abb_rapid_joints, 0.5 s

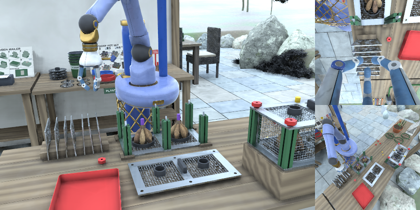R joints 39 16 -2 107 -2 56 -7, 372 -282 281, -1 -4 -100, 84 -54 1, 24, tips 0 -20 146, 17 10 147, -17 10 147. Torso joints 583. Base. Camera 1535 -316 584, -91 24 -33, 27 96 -3
MoveAbsJ [39.1,15.5,-2.1,107.3,-1.8,56.3,-7.4], vmax, fine, tool0;
g_MoveTo 23.8;
Set_thumb [0.0,-20.1,146.3];
Set_index [16.9,9.8,147.1];
Set_middle [-17.3,10.0,146.9];
Set_torso [582.5];
Set_base [0.0,0.0,0.0];

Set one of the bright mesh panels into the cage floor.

MoveAbsJ [37.2,20.4,-3.0,114.8,-4.1,42.7,-4.2], vmax, fine, tool0;
g_MoveTo 3.9;
Set_thumb [0.0,-13.9,144.9];
Set_index [9.9,6.0,143.9];
Set_middle [-9.8,5.5,143.4];
